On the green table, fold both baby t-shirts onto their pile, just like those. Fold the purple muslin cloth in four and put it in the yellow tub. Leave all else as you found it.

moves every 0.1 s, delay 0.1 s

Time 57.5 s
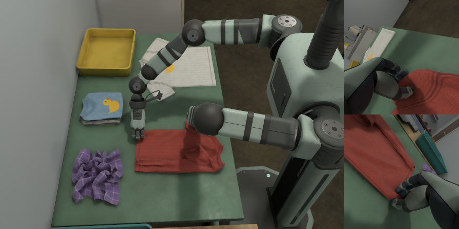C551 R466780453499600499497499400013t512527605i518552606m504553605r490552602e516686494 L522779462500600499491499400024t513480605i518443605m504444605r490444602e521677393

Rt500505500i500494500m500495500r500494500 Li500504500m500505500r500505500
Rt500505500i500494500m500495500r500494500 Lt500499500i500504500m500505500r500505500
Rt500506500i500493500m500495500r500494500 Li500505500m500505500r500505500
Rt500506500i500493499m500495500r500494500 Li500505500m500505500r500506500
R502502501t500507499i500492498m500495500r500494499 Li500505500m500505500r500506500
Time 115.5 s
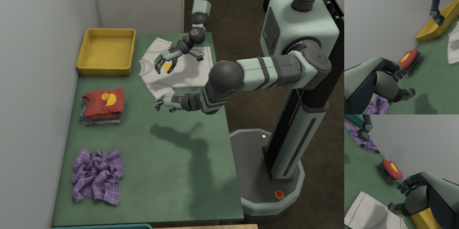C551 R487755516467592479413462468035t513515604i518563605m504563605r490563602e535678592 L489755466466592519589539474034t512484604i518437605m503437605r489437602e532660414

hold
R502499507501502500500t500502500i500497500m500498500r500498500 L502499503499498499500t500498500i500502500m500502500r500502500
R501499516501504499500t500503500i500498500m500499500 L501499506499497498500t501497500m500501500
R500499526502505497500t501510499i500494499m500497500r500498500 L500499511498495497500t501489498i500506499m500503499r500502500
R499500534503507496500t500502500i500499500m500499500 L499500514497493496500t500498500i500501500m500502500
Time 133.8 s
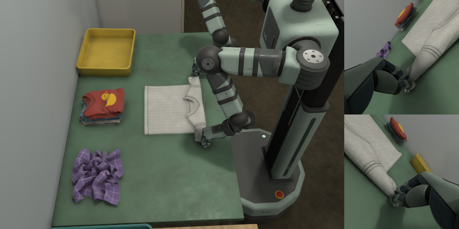C551 R526778535479598499402479497000t513533605i518543606m504542606r490538602e526689575 L529778441479598499598521504000t514468605i519457606m503462605r489462603e527684458

L502499499
Le498495493
Le497489484
Le495488481
Le495489481
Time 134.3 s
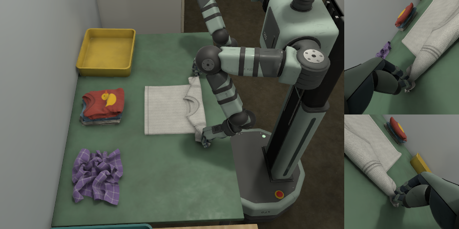C551 R526778535479598499402479497000t513533605i518543606m504542606r490538602e526689575 L529778441479598499598521504000t514468605i519457606m503462605r489462603e526682456

Le497489479
Le497490478
Le498492480
Re502504503
Re505509507
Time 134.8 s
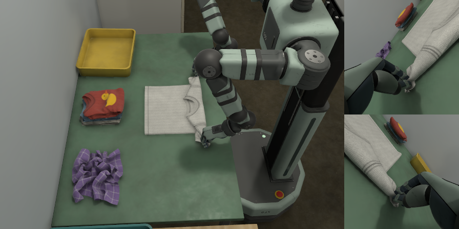C551 R526778535479598499402479497000t513533605i518543606m504542606r490538602e527690576 L529778441479598499598521504000t514468605i519457606m503462605r489462603e525677445

Re506512508
Re507513508
R501499500t503527487i498486494m500494496r499505501 Lt502474488i498513494m501504497r499496500
Rt501504497i500505500m499510500r499514502 Lt500496497i499496499m500488500r498483502
Rt500481500i500523500m499527501r498530501 Lt498517500i500480500m499473502r498473501
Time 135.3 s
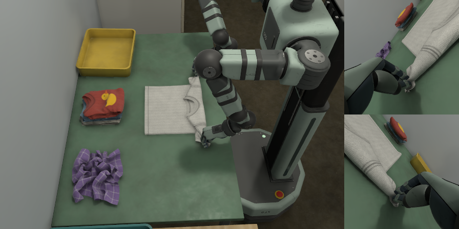C551 R526778535479598499402479497000t513534605i519544606m504544606r489542603e529695580 L529778441479598499598521504000t514467604i518455606m504460605r488457603e525677445

R502499500501500499500t500472500i500527500m500524500r500529499 L502499500500500499500t498523500i500479500m499474501r500478500e501497494
R503499500500500498500t500471500i498521499m500516499r501519498 L503499500500500498500t498524500i499481499m499482499r501489499e500496495
R504499500500500498500t500485499i499512498m500509498r502508498 L503499500500500498500t500512500i499490499m500491498r502493498e500496496
R504499499500500498500t500496499i499504499m500505499r501503499 L504499499500500498500t500504500m500496499e499496497
R504499499500500497500m500503500 L504499499500500497500e500495496
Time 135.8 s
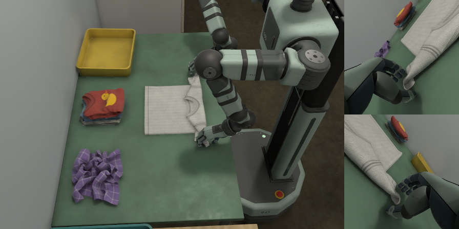C551 R527778535482598499402482497050t513507604i518570605m503569605r489570602e530694581 L530778441482598499598518504044t512490604i517433605m503434605r489435603e525676444

R505498499500500497500 L504499500500500497500e499495496
R505498500500500497500 L505500499500500497500e499496496
R505499500500500496500 L505499499500500496500e499495495
R505499499500500496500 L505499500500500496500e499493494
R506499499501500496500e503500507 L506499499501500496500e500492492
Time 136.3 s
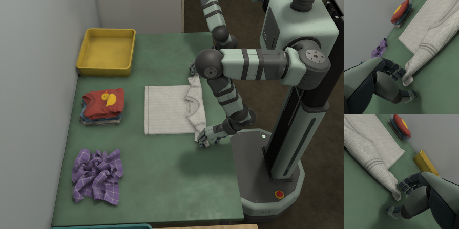C551 R529777535488599499401488497050t513508604i518571605m503571605r489571602e530693582 L532777441488599499599512504045t512490604i517432605m503433605r489432602e525674442

R507498501501500495500e500496501 L507499500501500495500e500492490
R509497500500500494500e506501507 L508498499500500494500e501491480
R514499500500500492500e523515528 L512500497500500493500e502492472
R514498500500499491500e520517522 L514498499500500491500e506488461
R512496501500499491500e504514499 L512496500500501490500e510487449
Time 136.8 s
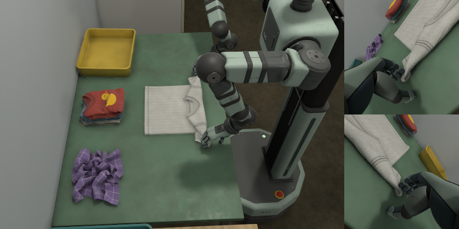C551 R534777536500600500400500497050t513508604i518571605m503571605r489571602e537696590 L537777441499600500600501504045t512490604i517432605m503432605r489432602e525670434

R504492500501499492500e493500491 L504492499500501491500e512482459
R498487498501499493500e492483497 L498488499500502493500e509475483
R493481497501497493500e492469502 L494481501500504493500e509465500
R491476497501495493500e493461503 L491476503500505493500e512458504
R492479496500495495500e494466500 L489480503499506496500e510467500
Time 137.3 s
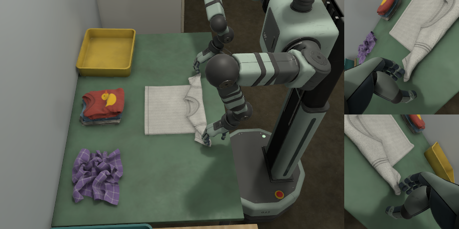C551 R534771535514599501401515492050t513508604i518571605m503571605r489571602e536693591 L537771441515599500599485499045t512490604i517432605m503432605r489432602e530659420

R495488494500497497500e495479496 L488488502499506499500e508483496
R494493490500499498500e492485491 L483492502500507501500e508489492
R491494488500499497500e490483487 L477492503501510502500e509489489
R489493485501498497500e489480484 L472491506501512503500e509490490
R488492484501498497500e489482482 L470490508500514504500
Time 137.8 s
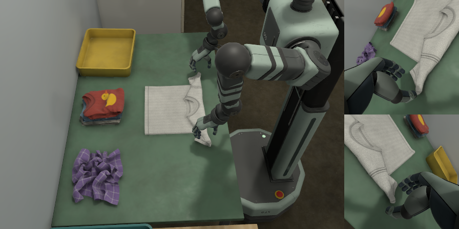C551 R529765531521598502403521488050t513508604i518571605m503571605r489571602e532679587 L528765443515599498598485485045t512490604i517432605m503432605r489432602e535647417

R489492482500498496500 L468490511500515504500
R489493481500498496500 L469492512501516503500
R489495482501498496500 L470494513501516503500
R489495481501498496500 L471495514501515503500
R490497481500499497500 L472497515501515502500
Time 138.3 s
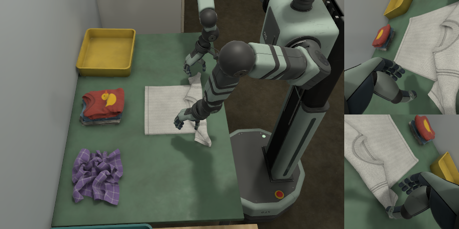C551 R523762521528596505405528485050t513508604i518571605m503571605r489571602e527673578 L510761449508600496590491458045t512490604i517432605m503432605r489432602e537644415

R492498481500499497500 L473498516502515502500
R493500479501498496500 L475500518502516502500
R493501478501498496500 L477502519502516502500
R494502478500499496500e494506481 L478504522502516503500
R494502478500499496500e494508480 L478505525502516503500
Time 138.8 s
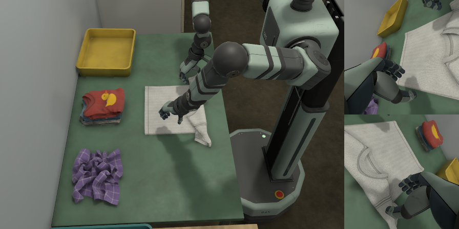C551 R518762509535594507408535482050t513508604i518571605m503571605r489571602e522672566 L495761460503600497572496431045t512490604i517432605m503432605r489432602e533650420

R494503478501499497500 L479507527502516502500
R494503477501499497500 L479508527501515501500
R494505478 L480510528501515501500
R493505478500499499500 L480510529501515501500
R492508477 L480513530501514501500
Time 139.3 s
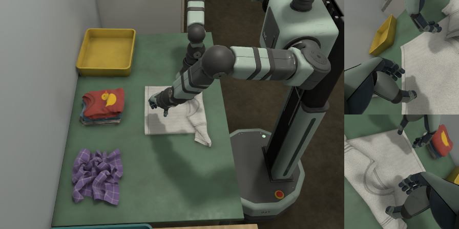C551 R515764498539592509410540481050t513508604i518571605m503571605r489571602e520674556 L484766473500600499552499415045t512490604i517432605m503432605r489432602e528658428

R491512476 L479516533501514501500
R493516482 L484519526500511500500
R496518490500500500500 L491521516500507500500
R499518496 L497520507
R500517499 L500518502
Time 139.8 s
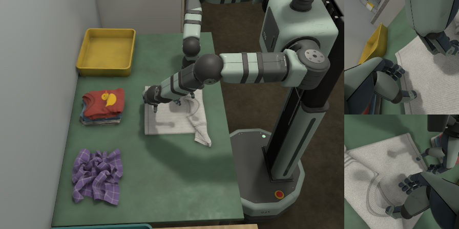C551 R511773489540591509411541481050t513508604i518571605m503571605r489571602e520680545 L476777486500600500534500406045t512490604i517432605m503432605r489432602e525677439

R501511500 L501511500
hold
R501501500 Lt500499500
hold
Li501500501
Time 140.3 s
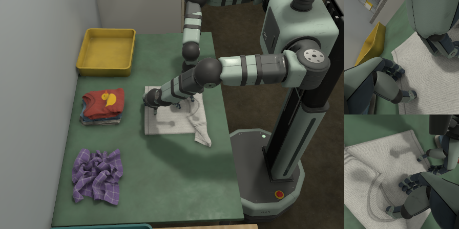C551 R511776489539591509411540481050t513508604i518571605m503571605r489571602e520682544 L475780486500600500534500406045t512490604i517432605m503433605r489432602e525680439

R501499501
R503499501e500504503 L501501499
R507500501 L500501499t500498500m500499501
R512501501 L499501499
R514501500 L499501499
R518501501 L498501499
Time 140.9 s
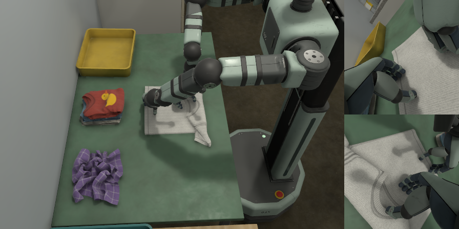C551 R514776489539592509411540481050t513508604i518571605m503571605r489571602e520684545 L475779486500600500534500406044t513489604i518432606m503432605r489432602e525680439

R521500501i500499500 L497501499
R522500501 L497501499
R522500501 L497501499i499500499m500499500
R522500501 L496501499
R523501500 L497501499
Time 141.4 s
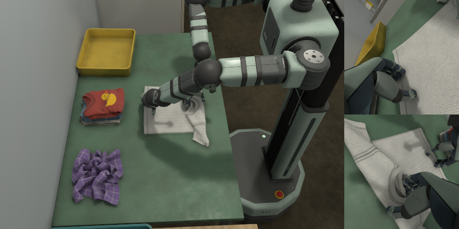C551 R524776490539592509410540481050t513508604i518571605m503571605r489571602e520684544 L473779486500600500534500406043t513488604i518433606m503433605r489432602e525682440

R522501500e501506495 L497501499t498500500
R523500501 L497501499
R524501501i500497501e500499492 L496501499
R525502501e500495488 L496501499t496500500
R525503501i501492501e501499488 L496501499t495500500
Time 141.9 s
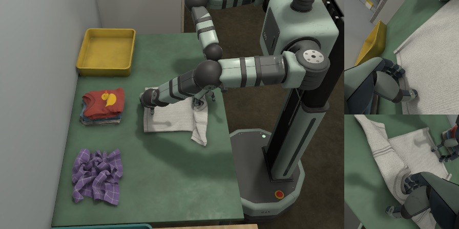C551 R534776490538592508410539481053t513508604i517576605m503571605r489571602e520684541 L472780486500600500534500406043t515489604i517433605m504433605r489432602e525683440

R526503501i501490501e501502489 L497501499
R527504501i501487500e502501486 L496501498i500499501
R527504502i501487500e503496482 L497501498t495499500
R521501501e502495485 L498501499t496499500
R518500501i500498500 L498501499t496498500m500501500
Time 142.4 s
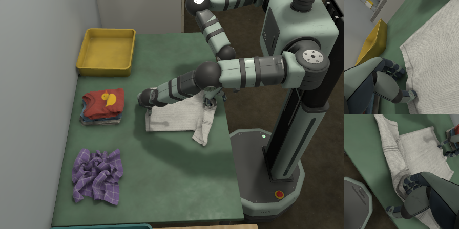C551 R546776490539592508410540481048t513508604i518567605m503571605r489571602e521683532 L470780486500600500534500406045t513490605i517432605m503432605r489432602e525685441

R514501501i500503500 L498501499
R510500500i500505500
R506496500500500498500i500505500
R504490499500499497500i500504500e498486501
R500484498500497498500e499477499 L500501499t497498500
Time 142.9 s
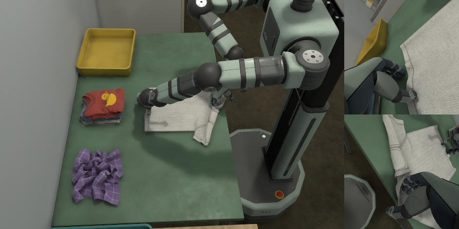C551 R553776490540591509411541481050t513508604i518569605m503571605r489571602e522682528 L469780486500600500535500406045t512490605i517432606m503433605r489432602e525686441

R499480497501495499500i500501500e501475499
R493478493500492500500 Lt499498500
R486479489500490501500 Lt500498500
R479483487499489503500
R476488486498489505500 Lt501499500
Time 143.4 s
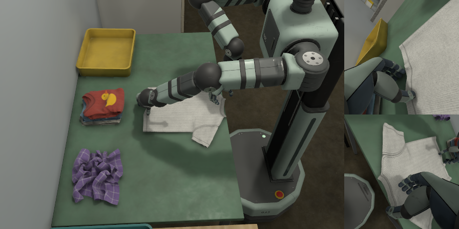C551 R550766488540591514414542471050t513508604i518571605m503571605r489571602e522670528 L469780485500600500534500406043t510488605i517432606m504433605r489432602e525686441

R478492488498491506500
R483496491498493505500
R491498495 Lt501499500
R497499498499499501500
Lt502500500
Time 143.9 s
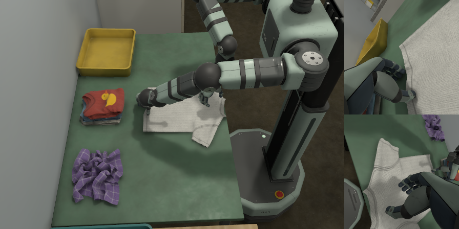C551 R539763482530594516416534457050t513508604i518571605m503571605r489571602e522666530 L468780485500600500534500406044t511488605i517432606m504433605r489432602e525686441

R501500501
Lt502500499
hold
R502500501
Lt502500500
hold
R501500501
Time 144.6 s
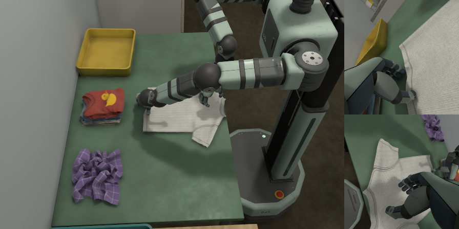C551 R539763482530594516416534457050t513508604i518571605m503571605r489571602e522667530 L468780485500600500534500406044t513489604i517432606m504433605r489432602e525686441

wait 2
R500499496500498501500t500504501i500497500m500497500r500497500 L502498500500500500500t501497501i500503500m500503500r500503500
R498499492499495502500t500506501i500494500m500495500r500493500 L502495500t500495501i500506500m500505500r500505500
R497499486498492503500t500506500i500490500m500495500r500495500 L502490499500501500500i500507500m500505500
R495500483497490504500i500495500m500495500r500495500 L502487498500502500500t499495500i500506500m500505500r500505500
R494499479497487505500t500504500i500495500m500495500r500495500 L502486498500503500500t500496500i500506500m500505500r500505500
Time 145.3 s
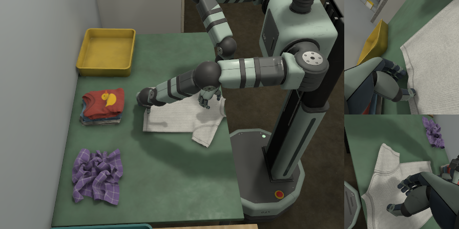C551 R537763477525596516420530448038t513514604i518563606m503565605r489566602e523667528 L469777485500600500533500406033t513484605i517439606m504438605r489437602e525683440

R493499477496486506500t500504500m500495500 L502487498500503500500t500496500m500504500
R493500476495485505500t500501500m500499500 L501488496500504500500t500500499m500501500r500504500
R493501477495485505500t500510498i499493499m500497499 L502492494500505500500t500494499i500504499m500502499r500502500
R492501478495485505500t500501500i499500500m500499500 L502493489500506500500t500499500i500500499m500501500r500501500
R493503478495484505500t500505499i500497499m500497499 L503494483500507500500t500499500i500501499m500501500
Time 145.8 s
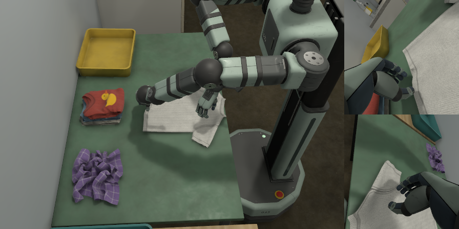C551 R533763465513598514433519428027t513520604i518558605m503561605r489561602e523668526 L469772483500600500526500403024t513480604i517444605m504442605r489442602e525680439

R493505479495484504500t500497501i500503500m500500501e497513504 L503495478500507500500t500496499i500502499m500502499
R494506479495485503500m500501500 L503496476500507500500t500499500i500499500m499500500
R493508479495485503500 L503497474500508500500m499500500
R493509479494484503500 L503499474500508500500t500502501m500499501
R493512480494485503500 L504504474500507500500i500499501
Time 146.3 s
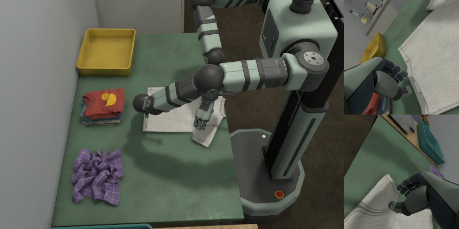C551 R528767452503600505458506409030t513518605i517560605m503561605r489561602e522674526 L470770469500600500511500401023t513478604i517443605m503443605r489442602e525680431

R493514482495488502500 L504507477500506500500
R495513486497491501500 L504509481500504500500
R497510490498493501500 L502507487499503501500
R499505495 L502503494
L502499499500501500500
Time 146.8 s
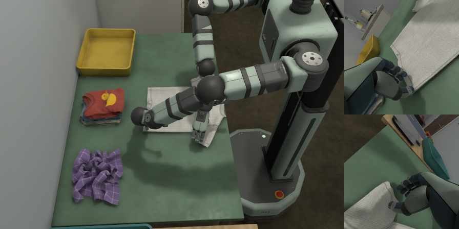C551 R525773445500600500473500404030t513518605i517560605m503561605r489561602e523680524 L471774459500600500504500400024t513479605i517443606m503442606r489442602e526685427

hold
hold
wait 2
L502499502
L502499504
hold
